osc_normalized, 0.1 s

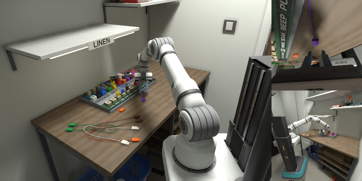R 232 -538 58, 3 64 -77, -100 4 0, 31. Base. Camera 268 553 651, 1 -88 -47, -100 1 -4

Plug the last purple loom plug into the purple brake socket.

[0.003, -0.004, -0.032, 0.007, -0.002, 0.001, 0.44, 0.000, 0.000, 0.000]
